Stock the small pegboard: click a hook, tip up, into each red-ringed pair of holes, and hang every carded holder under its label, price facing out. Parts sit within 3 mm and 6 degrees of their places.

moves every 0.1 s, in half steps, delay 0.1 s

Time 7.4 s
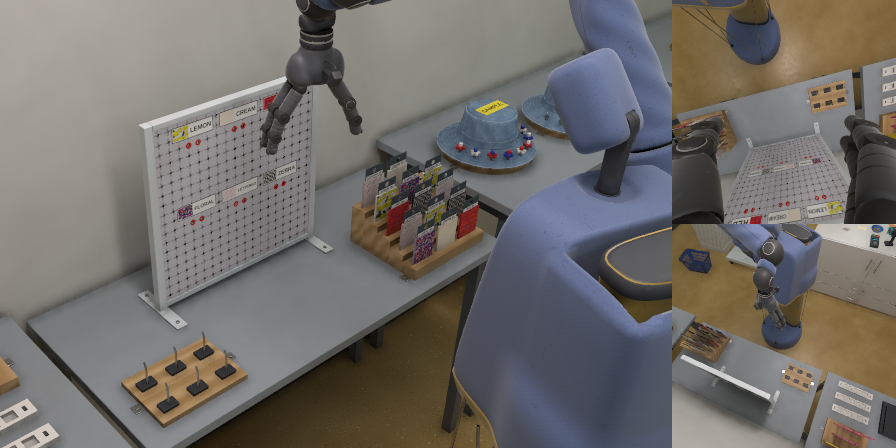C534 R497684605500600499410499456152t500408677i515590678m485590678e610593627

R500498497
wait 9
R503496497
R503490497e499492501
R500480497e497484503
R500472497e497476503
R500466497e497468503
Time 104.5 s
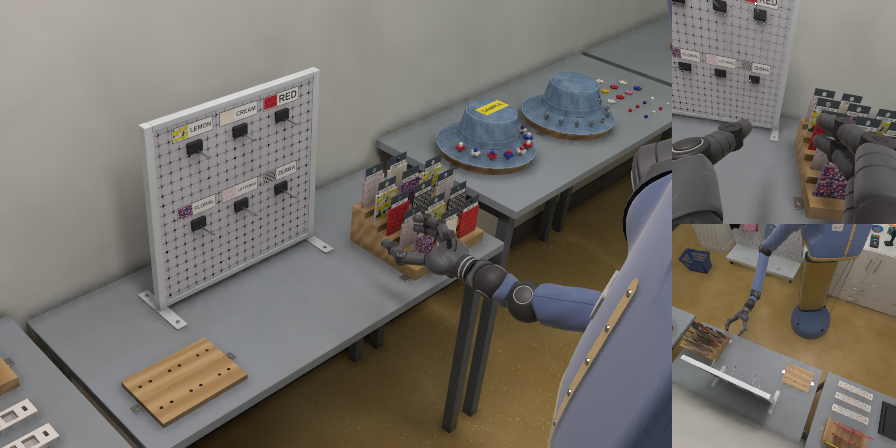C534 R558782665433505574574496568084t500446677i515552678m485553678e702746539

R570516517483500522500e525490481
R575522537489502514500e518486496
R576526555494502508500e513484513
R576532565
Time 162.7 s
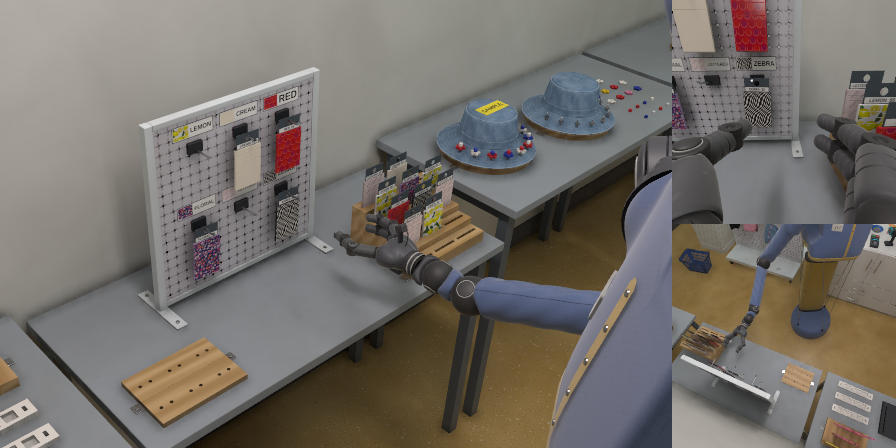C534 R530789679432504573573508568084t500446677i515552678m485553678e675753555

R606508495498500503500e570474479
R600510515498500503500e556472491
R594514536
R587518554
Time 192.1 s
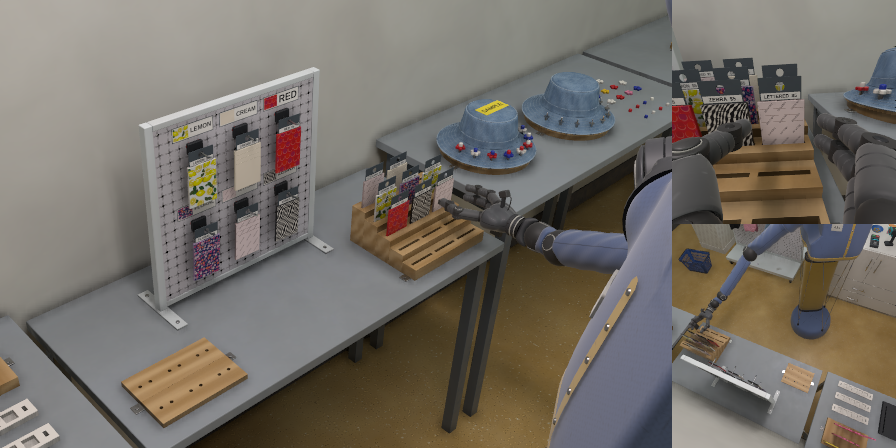C534 R598797735432504573573512567085t500445677i515553678m485553678e683732578

R503494500
hold
hold
hold
hold
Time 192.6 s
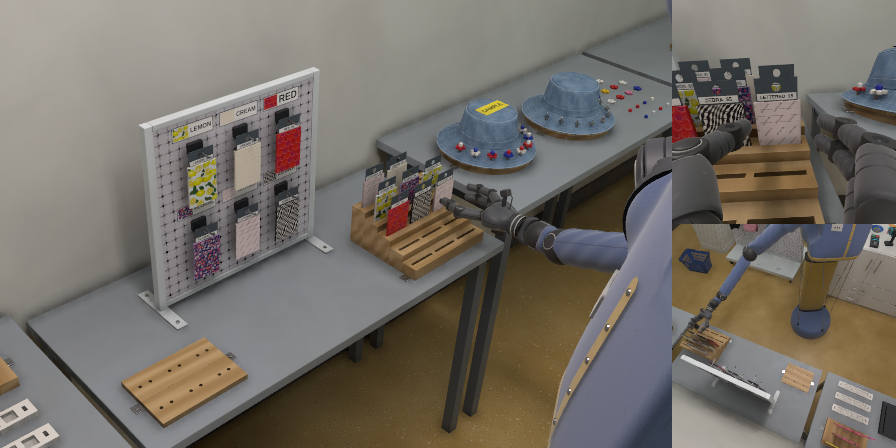C534 R599797736432505573573511567085t500445677i515553678m485553678e683731578

hold
R500496497
hold
R500494497
R500494497
hold
R500496497
R495496503
R488496511
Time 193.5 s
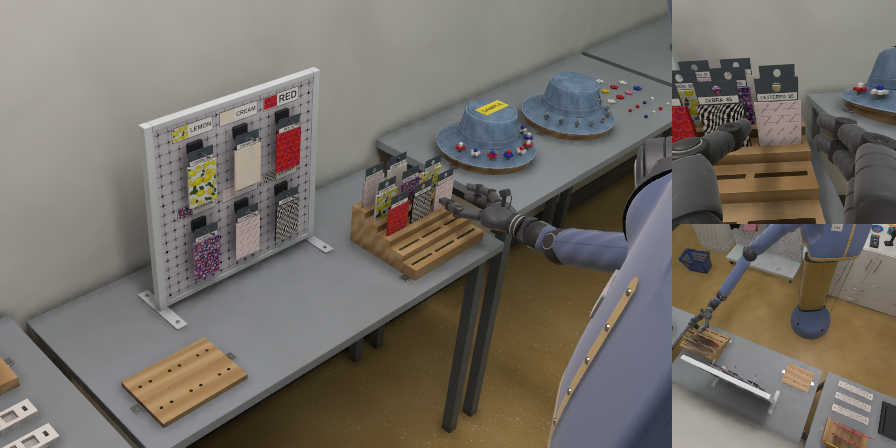C534 R598796736432504573573511567085t500445677i515553678m485553678e682732579

R481496521498500499500
R476496524
R482494519
R490494510
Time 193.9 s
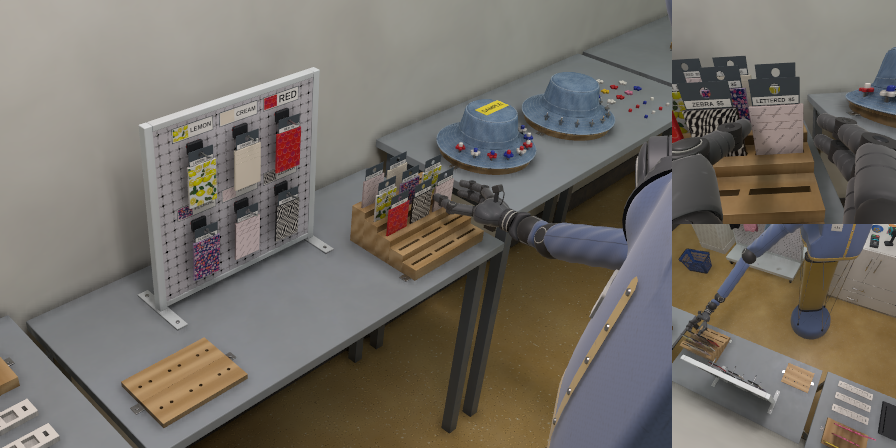C534 R593796741432505573573512567085t500445677i515553678m485553678e676731583

R495490503
R496484502
R498484503
R496486505
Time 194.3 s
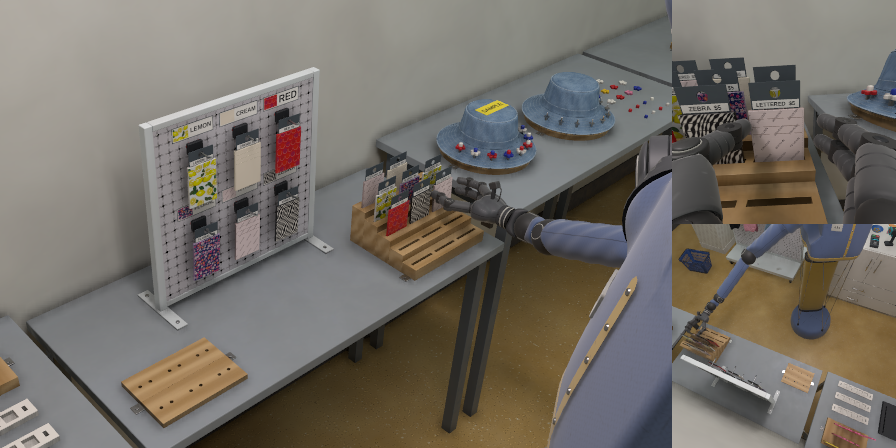C534 R592795743432505573573512567086t500445677i515553678m485553678e675731584

R495488506t500501500
R493490505
R496492502
hold
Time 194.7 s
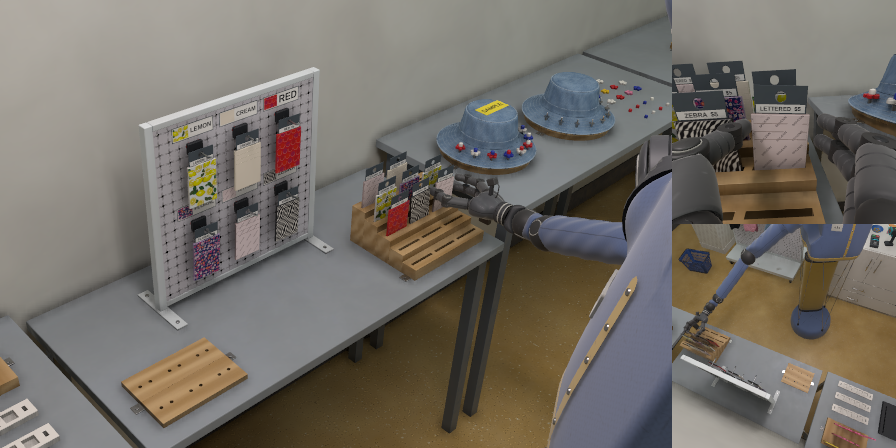C534 R591794744432505573573512567085t500446677i515553678m485553678e674730585

R501494496
hold
hold
Rt500504500i500496500m500496500
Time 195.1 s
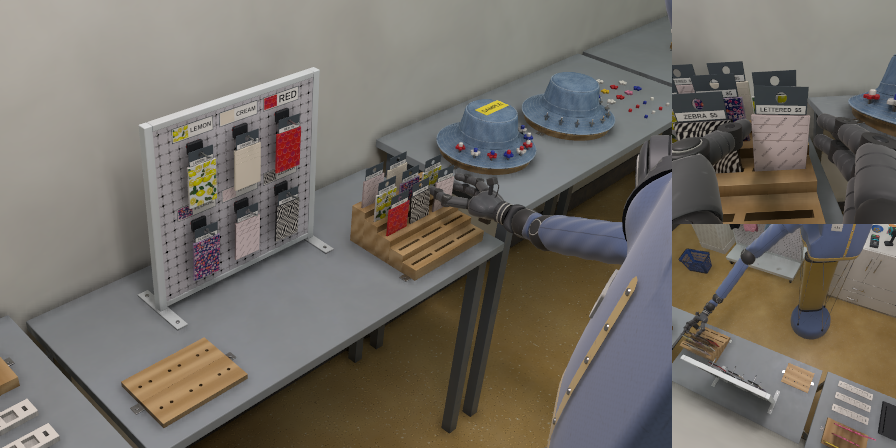C534 R591794744432505573573512567085t500446677i515553678m485553678e674730585

Rt500505500i500495500m500495500
Rt500505500m500495500
Rt500499500i500495500m500495500
Ri500495500m500495500
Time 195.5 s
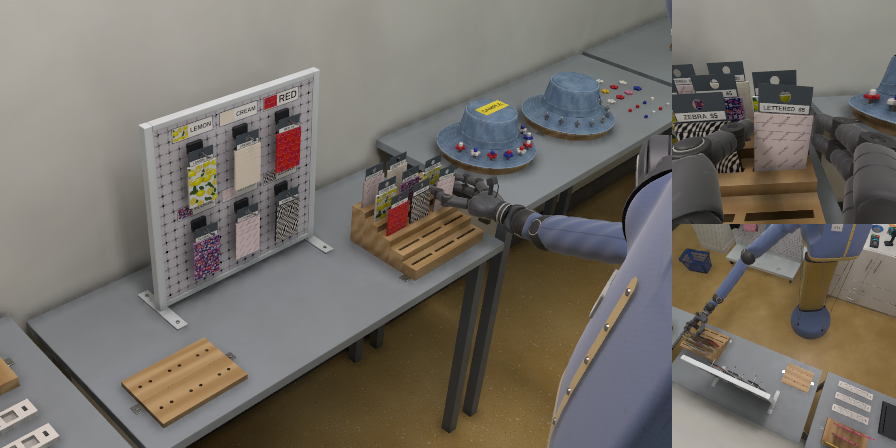C534 R591794744432505573573512567076t500450677i515548678m485548678e674730585

Ri500495500m500495500
Ri500495500m500495500
Ri500495500m500495500
Ri500495500m500500499
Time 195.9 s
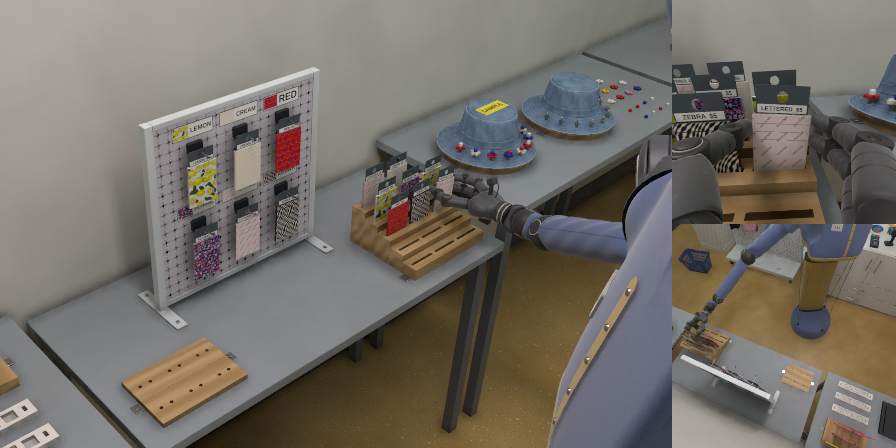C534 R591794744432505573573512567074t500447677i515543679m485544678e674730585

Rt500502500i500499500m500499500
Rt500505500i500498499m500497499
hold
Rt500505500i500497499
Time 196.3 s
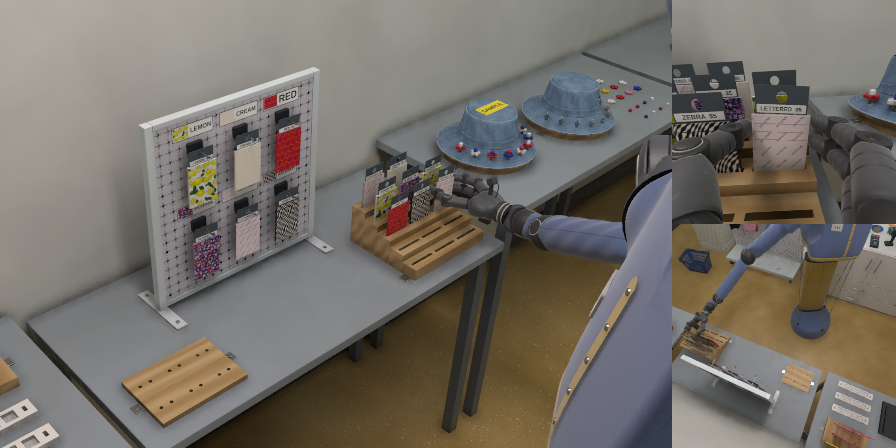C534 R591794744432505573573512567073t500448677i515543678m485543678e674730585

hold
hold
hold
R501482496
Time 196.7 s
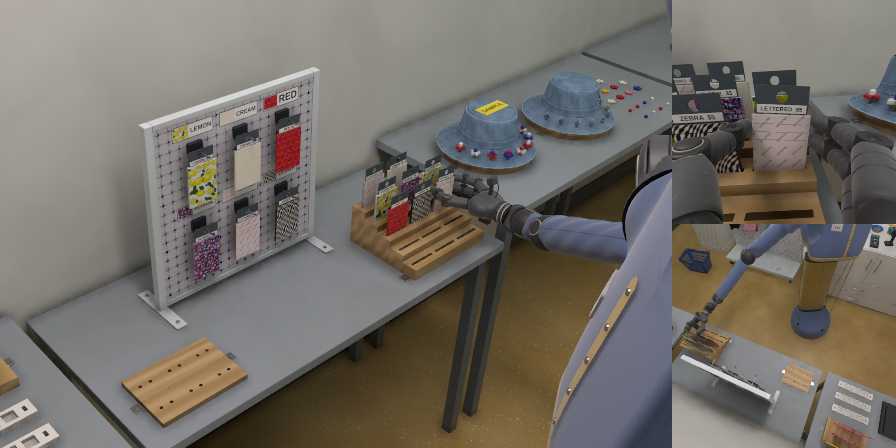C534 R591794744432505573573512567073t500448677i515543678m485543678e674730585

R501464496
R501440498
R501420498e530484498
R495412503499500502500e523482503
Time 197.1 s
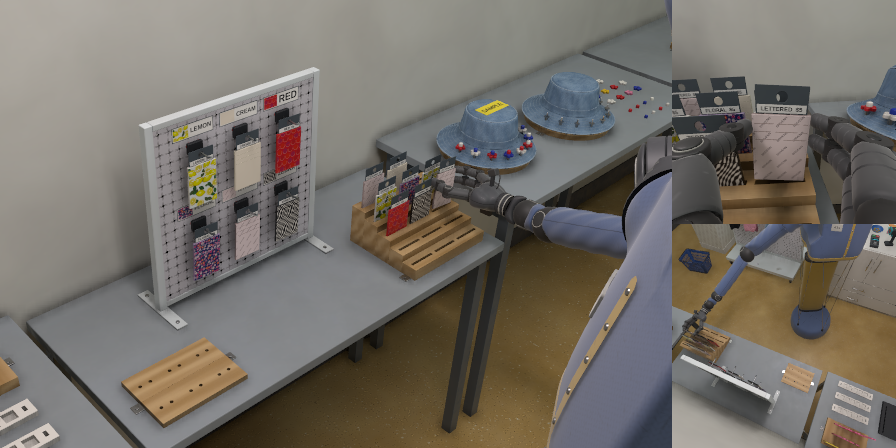C534 R591782744432506573573512567073t500448677i515543678m485543678e682727584

R485418509e512476514
R474432507e499480520
R466452498e492490514
R447472471502500501500e492508497
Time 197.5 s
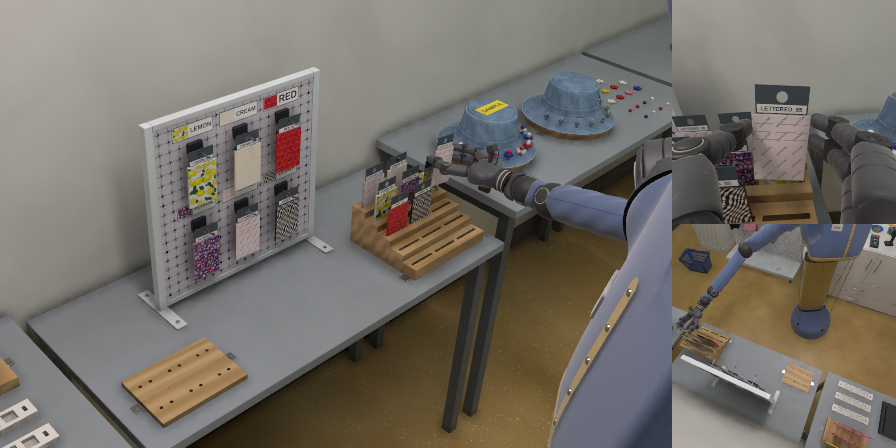C534 R585768746432506573573512567073t500448677i515543678m485543678e686722585

R432488441e496522482
R426494423e497530475
R424492422e494530475
R422498421e489532476
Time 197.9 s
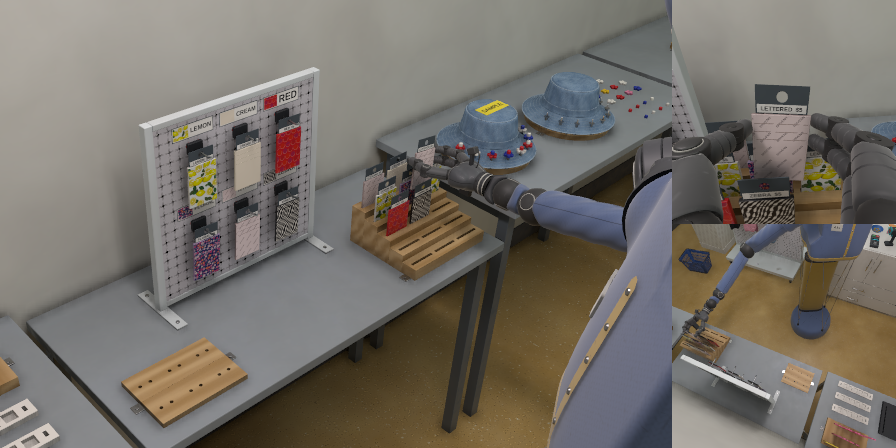C534 R569767731433506574574512566073t500448677i515543678m485543678e687728580

R421498422e485532478
R421498422e482532478
R420494424e479532481
R420496421e476532481
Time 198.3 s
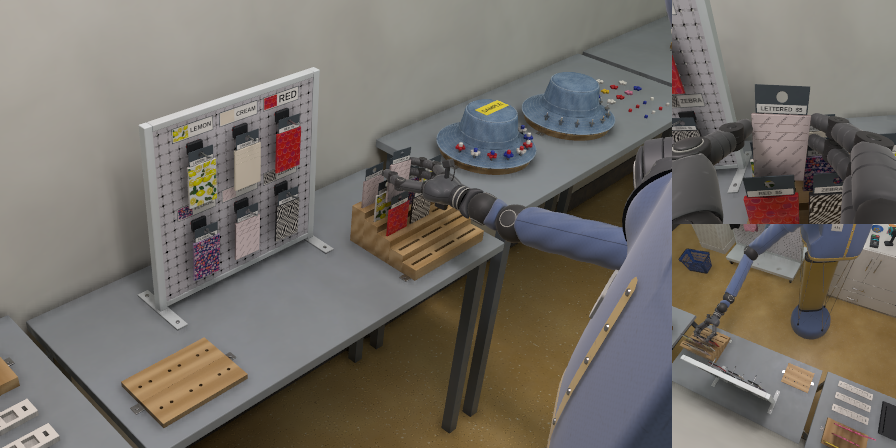C534 R552767715433505574574512566073t500448677i515543678m485543678e685735574

R420496421e474532482
R423496424e469532481
R422498425e464534481
R417506431503498500500e452538483
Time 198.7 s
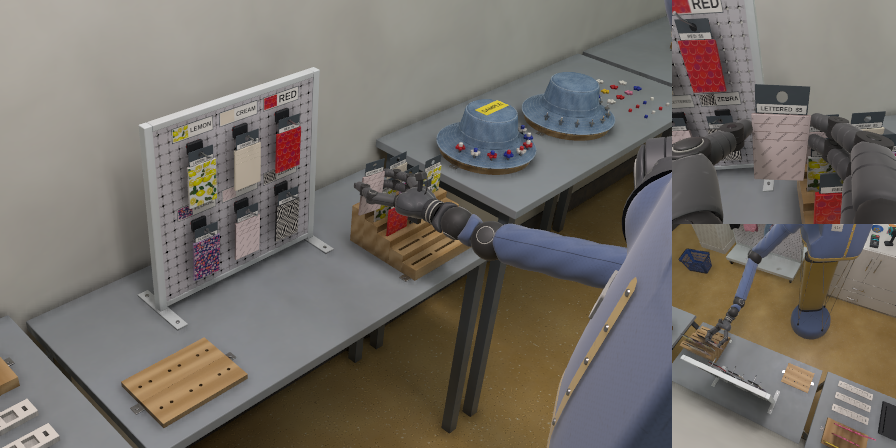C534 R536767700433505574574512566073t500448677i515543678m485543678e681740570

R410514436e440540486
R411520442504498498500e433540485
R408524445506498499500e428538484
R410526446506500499500e423538485
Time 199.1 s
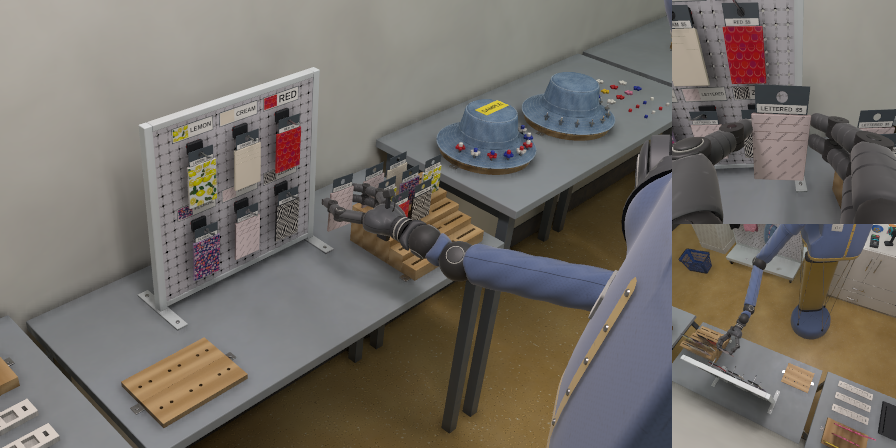C534 R513773685432504573573509567073t500448677i515543678m485543678e665751565

R410524446506500499500e421536484
R409524448504500498500e420534482
R409524448504498498500e416530480
R413524452506498499500e419526479
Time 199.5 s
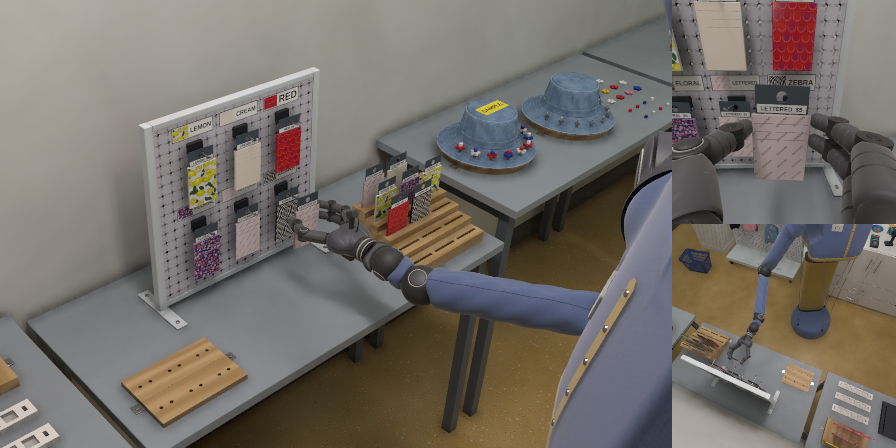C534 R493779674432502573573506568073t500448677i515543678m485543678e648759560

R418524453506500499500e421524481
R433520459504500498500e434518483
R446512468e446512488
R466506478501500498500e462506493
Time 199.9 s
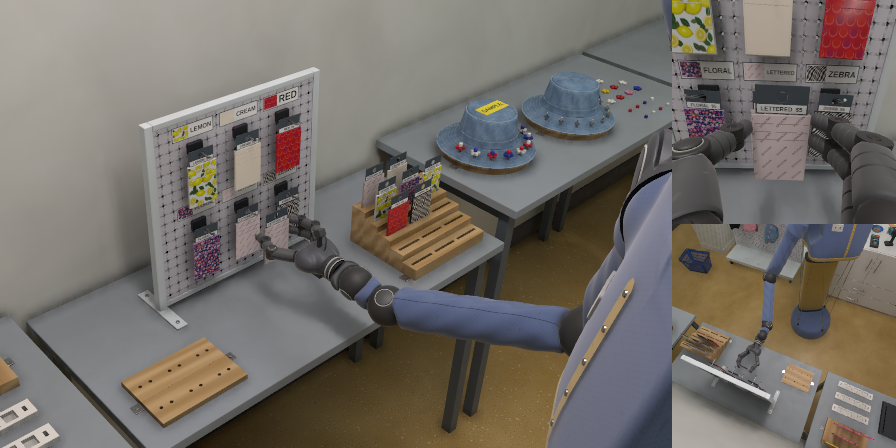C534 R477784666432500573573503568073t500448677i515543678m485543678e633763555

R481504485e476502499
hold
R498496496
hold
